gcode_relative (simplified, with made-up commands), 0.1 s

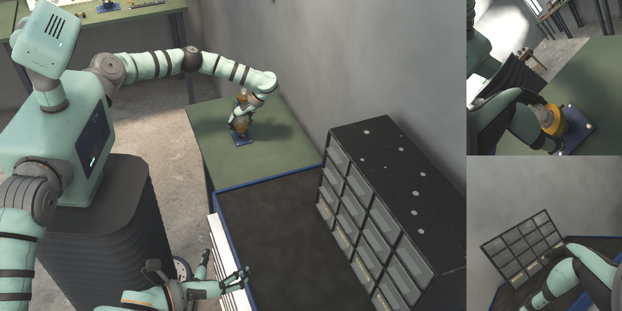R 476 -298 303, 36 91 -20, 93 -37 3, 81, tips 13 -10 103, 18 89 104, 3 90 105. L 438 417 69, -1 1 -100, 92 39 -1, 60, tips 12 -3 104, 20 -76 105, 5 -76 105. Base. Camera 564 -721 1069, -10 69 -71, 99 10 -4

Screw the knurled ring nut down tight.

T2 G91 G1 X0.4 Y-0.1 Z-0.4 A-0.1 B-0.1 C11.1 S59.9
